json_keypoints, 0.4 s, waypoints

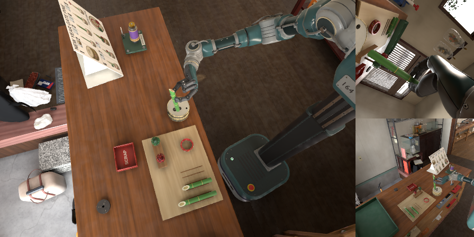R 446 -352 213, 98 20 -6, -19 98 4, 13, tips 15 32 124, 24 60 125, 6 60 125, -10 42 56, -22 41 51. Base. Camera 655 35 968, -21 -36 -91, -88 48 1
{"arm": {"points": [329.0, -375.3, 220.2, 449.6, -367.9, 212.3, 443.3, -335.9, 213.7], "thumb": [15.2, 32.5, 124.0], "index": [24.0, 59.9, 125.4], "middle": [6.3, 60.3, 124.8], "ring": [-9.6, 42.2, 56.2], "little": [-21.8, 41.3, 51.0]}, "base": [0.0, 0.0, 0.000]}

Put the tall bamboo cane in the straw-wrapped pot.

{"arm": {"points": [318.3, -412.5, 193.0, 437.3, -396.9, 203.7, 432.9, -376.9, 204.1], "thumb": [16.9, 46.8, 119.5], "index": [22.6, 52.4, 122.6], "middle": [5.9, 53.8, 122.1], "ring": [-10.6, 42.0, 55.9], "little": [-21.4, 41.3, 50.9]}}
